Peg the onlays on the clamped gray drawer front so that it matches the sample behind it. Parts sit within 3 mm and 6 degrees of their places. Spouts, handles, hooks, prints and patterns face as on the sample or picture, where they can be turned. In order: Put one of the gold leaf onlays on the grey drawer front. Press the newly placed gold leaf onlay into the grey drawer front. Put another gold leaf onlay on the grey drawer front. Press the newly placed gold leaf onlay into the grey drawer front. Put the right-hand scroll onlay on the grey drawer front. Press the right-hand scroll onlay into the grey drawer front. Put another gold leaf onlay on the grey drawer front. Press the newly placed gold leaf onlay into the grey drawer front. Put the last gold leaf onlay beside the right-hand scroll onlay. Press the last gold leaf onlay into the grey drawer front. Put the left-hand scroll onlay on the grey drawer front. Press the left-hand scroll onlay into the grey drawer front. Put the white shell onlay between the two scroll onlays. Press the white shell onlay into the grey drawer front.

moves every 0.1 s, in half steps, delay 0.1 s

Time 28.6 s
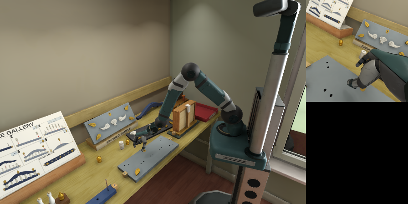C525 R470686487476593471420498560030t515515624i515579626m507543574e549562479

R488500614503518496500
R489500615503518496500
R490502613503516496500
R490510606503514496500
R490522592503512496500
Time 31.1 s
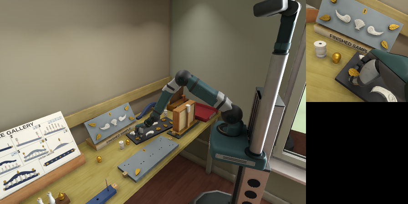C525 R465698526476595479434500575014t516524624i515563625m507544573e543576498

Rm500500497
Rm500500497
Rm500500497
R502502499
R502492499m500500497
R500478500
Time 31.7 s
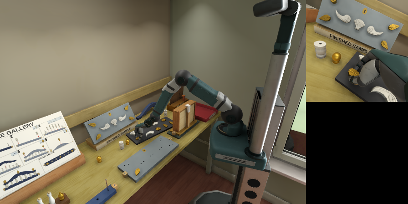C525 R465698526476595479434500575013t515525624i515563626m507544568e543576498

R506462499502496499500t501511498i502489497m500500497
R516456496505492497500t501507499i501493498m500500497
R527458491511488495500
R537464488514482493500m500501499
R544476485518478491500
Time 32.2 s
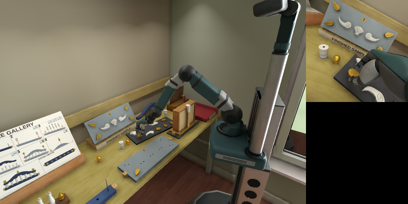C525 R471688525480597484427497569014t515524624i515563626m507544564e550566495

R550488484520476490500
R552496483519474488500
R554498482519474488500
R554500482519474488500
R552500483520474490500
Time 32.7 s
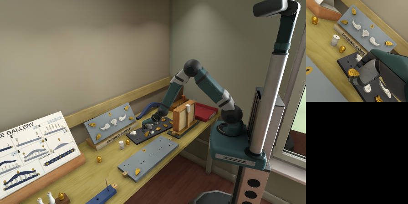C525 R485686521492600498413494549015t515524624i515563626m507545564e556559492

R552502483519472488500
R554500482521472487500
R554500482520474490500
R554500482520474490500
R548500485517476489500
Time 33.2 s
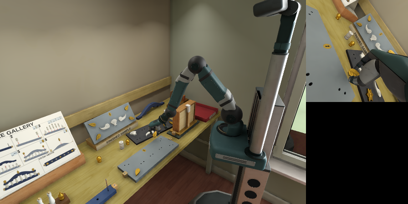C525 R500686517500599516403496525015t515524624i515563626m507545564e561555490

R542504486515480490500
R530516489510484493500
R521530494506490495500
R510534497504494498500
R504526500502498499500
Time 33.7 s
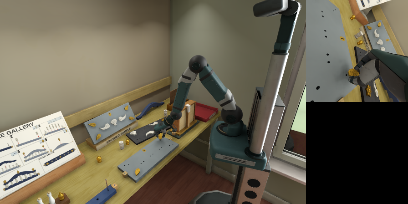C525 R507691515503597525401499512015t515524624i515563626m507545564e560556490

R502514499
Rt502508498
hold
R500500500
R500500500498502501500
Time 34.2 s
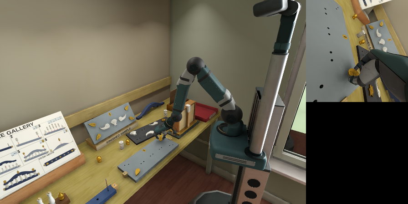C525 R507693515503597525401500512014t516524624i515563626m507545564e558557491

R497502504492510502500
R496504506488518504500
R498504505490514503500
R499504503
R500504500
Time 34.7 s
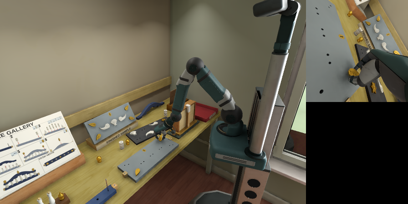C525 R507694516503598519402499521014t516524624i515563626m507545564e558558492

R500504500
R499504498
hold
R498502501
R499502503
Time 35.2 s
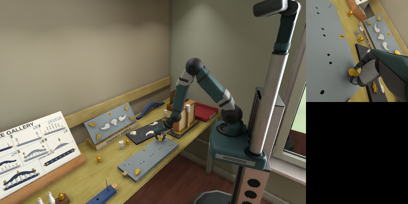C525 R507695515503598519402499521014t516524624i515563626m507545564e557558492

R502502504
R504502503500502500500
R504502503
R503502505
R502504508503498501500t499508499i501491498
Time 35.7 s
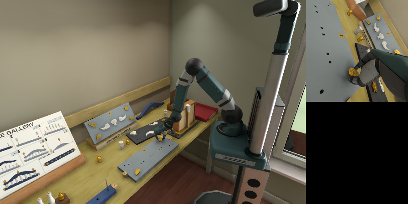C525 R507695516503598519402499522014t517525624i515564626m507545564e557559493

R500504509504496500500t499510498i502489497m500500499
R500504509506494499500t499512498i502488497
R502504508t500514497i502487496
R501504506498502501500t500515497i502486496
R501504506492510502500t500516496i502485495
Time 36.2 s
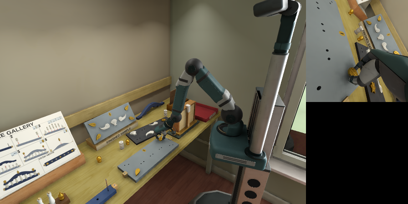C525 R507696518503598521402498520014t516525624i516562626m507545563e557559494

R501504506489516501500t500515496
R503506505489516501500
R502506504496506502500
R501508502504494500500
hold
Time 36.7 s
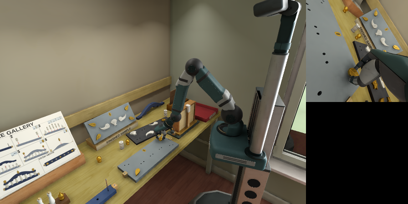C525 R507696518503599517403498526014t515524624i515562625m507545563e557559494

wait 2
R501504502t501508499i501493498
R500500500t499500500i500499500
R500490500t500498500i500502500
R503482501t500496500i500504500
R512480501t500495500i500509500m500500502
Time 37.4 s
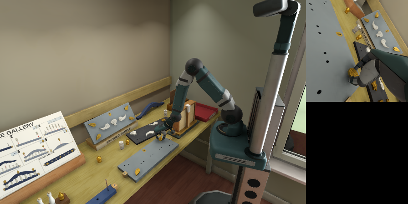C525 R507695518503598517403499525017t515522624i515564625m507545563e558558493

R522484500500502500500t500497500m500499505
R530492498499504498500t500501500m499498507
R533500499498504496500m499499507
R522504500m499500505
R509508500m500500502
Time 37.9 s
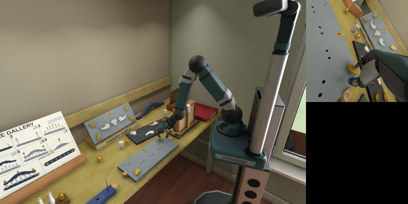C525 R514692517505599517404500527022t515520624i515572626m506543571e562555493

R503514501m500500502
R500518500
R502522499
R502526499i500499500m500501501
R503530501
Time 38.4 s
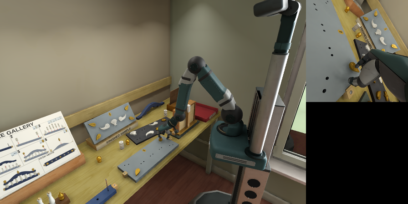C525 R514695517503598517404499527021t515521624i515572625m506543574e559557494

R504536500
R505536502497500495500
Ri501503502
hold
Ri501504502
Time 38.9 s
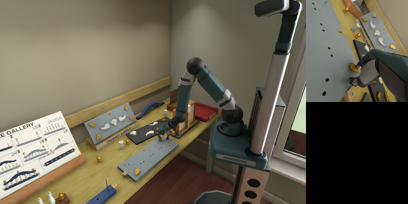C525 R513695517500598518404495527020t515521624i515569624m506543574e558558495

R507530501t500499500i501506503
R504512500497500495500i501507503
R499492503500500500500i502508503
R488478511498504501500i502507502
R480466519494510501500i500502500
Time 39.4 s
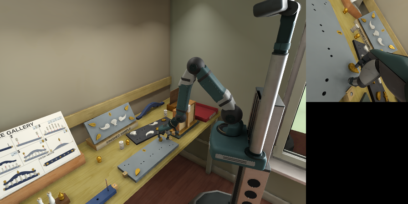C525 R512693518499598518404494529025t515520624i516577627m506544574e560557494

R470462529487516502500i499498499
R458464541486522503500i499497498
R447478551483526506500
R441490556481530507500
R438498558479532508500i500499500
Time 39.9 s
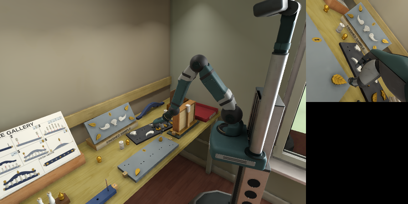C525 R501686528498600504413496549024t515520624i515574625m506544574e562556495

R439502557482530509500
R446512552484528508500
R454522546486524507500
R465532533489518505500
R478534522493512504500
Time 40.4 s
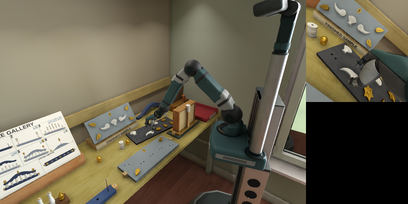C525 R487690540491599491427500568024t515520624i515574625m506544574e555565502

R490522512
hold
R500500500501500502500
hold
hold
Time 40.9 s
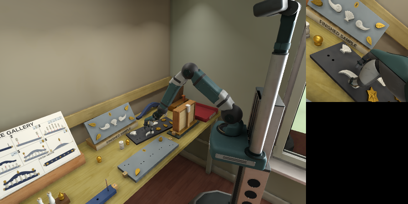C525 R485693542490599490429500570023t515520624i515574625m506544574e553567504

R501512502t500504500i500496500
R503522501500502500500
R500524500t500504500i500496500
R500520500t500504500i499496500
R500516500500500500500t500504500i499496500
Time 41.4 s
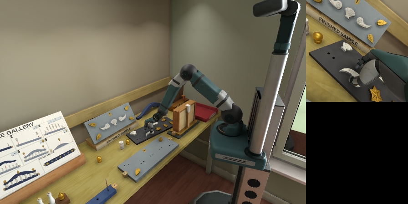C525 R485698542489599489429500571017t515524624i515569625m506544574e551570505

R500512500t500504500i500496500
Rt500504500i500495500
R500506500t500504500i500495500
Rt500505500i500495500
Rt500506500i501495500
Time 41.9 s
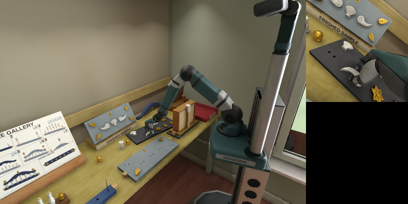C525 R486698542490599489429500571011t515527625i515563626m506544574e551571505

Rt500506500i500497500
Rt500508500i500500499
Rt500508499i500500499
Rt500506498i501494499
Rt501511496i502488497m500500497
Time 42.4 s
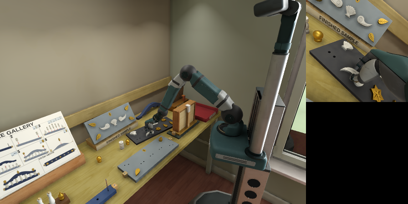C525 R486698542490599489429500571008t515530625i515562625m506544574e551571505

Rt501516495i503483495
R500504500t501517495m500500497
R500492500m500500497
R502478499m500500497
R502462495502494495500m500500497
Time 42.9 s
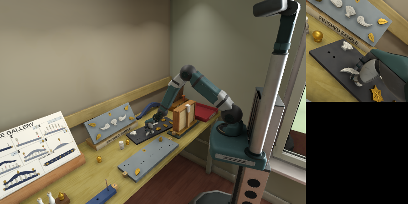C525 R485697542489599489429500571006t515531625i517560626m506544570e552569505

R504456489503486487500
R503458483505474479500m500500497
R504462478509464473500
R505466470509454469500
R507472465510448466500t503516496m500500497
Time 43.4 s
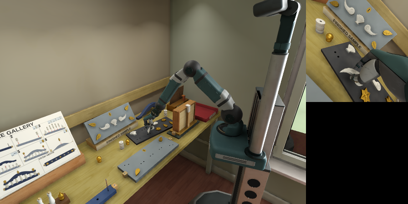C525 R488686537511599495414512550006t514531625i517560626m506544566e556562499

R507480465507444465500
R509488464505442466500
R509494464503440467500
R511500463503440470500
R511502463501440470500
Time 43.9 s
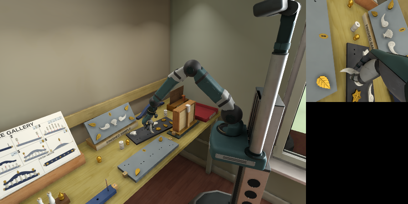C525 R491683529538591515408539501006t515531625i517560626m506544564e554562495

R512502465499440471500t504515495m500501499
R512502462497438472500
R513502464495438473500
R513502464494438474500
R514502466492438475500
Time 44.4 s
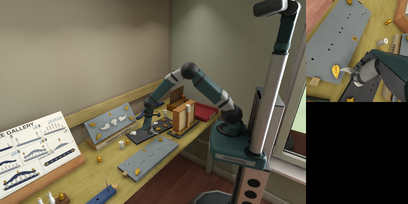C525 R495683520545581538434558453006t516531625i517560626m506545563e550565492

R514502466490438476500
R517500467487438475500
R517500467486438476500
R515500468484438477500
R518500469480440479500
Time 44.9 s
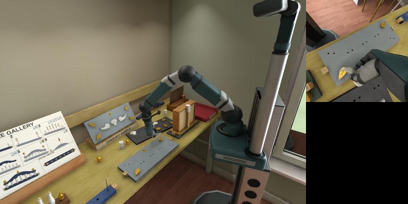C525 R499683511535578552485559421006t517531625i517560626m506545563e545568488

R518500469478440479500
R516498470477440480500
R516498470476442479500
R517500471474444479500
R517500471472446480500
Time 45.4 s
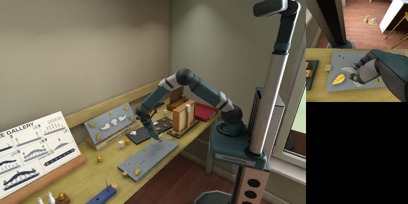C525 R503683503522584550540539417006t517531625i517560626m506545563e542571484

R515500472470448480500
R515504472468450480500
R512514476469454482500
R512522479470460486500
R508530485479472488500
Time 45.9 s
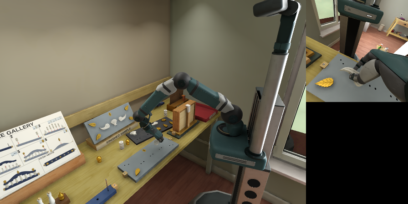C525 R506686495517593533577508437006t517531625i517560626m506545563e537576481

R506534490485482492500
R503532496
R502526499497498499500
R500514500
R500506500500500500500
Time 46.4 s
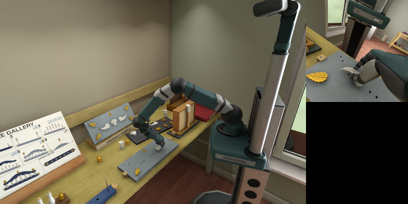C525 R507693494518594528583500444006t517531625i517560626m506545563e534582481

hold
hold
hold
R499502498504504498500
R498504496506506495500
R496506497
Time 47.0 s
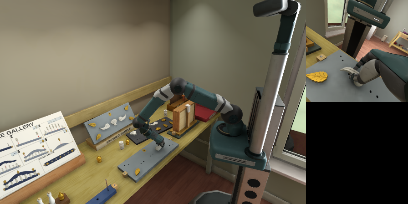C525 R507693493520594529582501442006t517531625i517560626m506545563e533583481

R500506500
R500504500
R498502501
R498502501
R502502504500502500500
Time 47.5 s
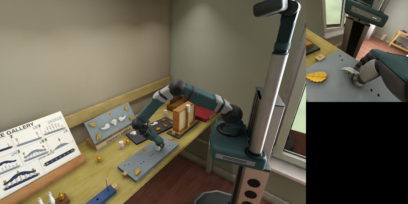C525 R506695493522593530581500441006t517531625i517560626m506545563e532585481

R504502503
R504502500
R502502499
R501504502
R502506504496498502500
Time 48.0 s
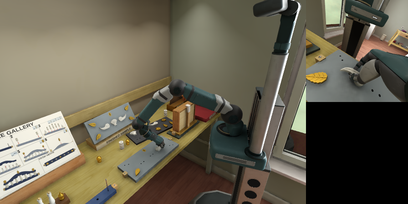C525 R507695494522593530581500441006t517531625i517560626m506545563e532585481

R503506505494494505500
R504506507494494505500
R503506505495496503500
R501506502502502499500
R500506500508510494500
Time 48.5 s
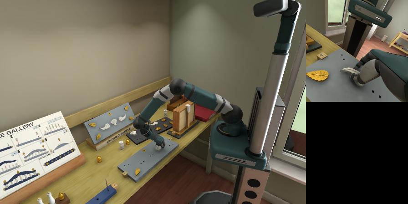C525 R507696494518595527583500444006t516532624i516561626m506545563e533584482

R502508499512516489500
R501508497513514491500
R502508499505504497500
R503508501496496502500
R501508502495494503500
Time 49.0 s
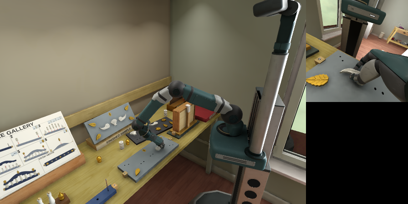C525 R508696494525592532578501437006t516532624i517560626m506545563e532586482

hold
hold
R500502500t501510497i501488496
R500498500t500504499i500496499
R501490502t500499500i500501500
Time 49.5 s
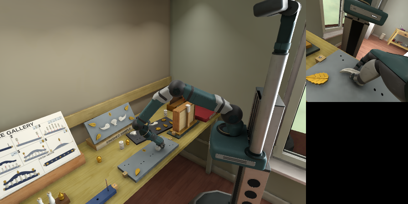C525 R508696494523592531579500439007t516531624i516561626m506545563e532586482

R499482503t500497500i500503500
R490478507500502500500t501495500i501504500
R479482513t500488500i500514499m500499505
R469492518500504500500t499490500i499512500m500499506
R468500521m500500506
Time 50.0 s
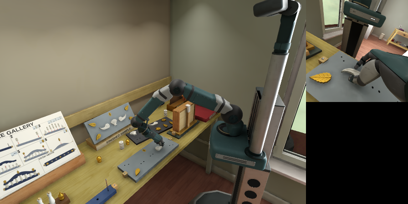C525 R504692497524592530578500438022t516521624i516573626m506544567e532586483

R479504513500502500500i499502500m500500506
R491508504m500499505
R497514499m500499504
R499518498
R498524496
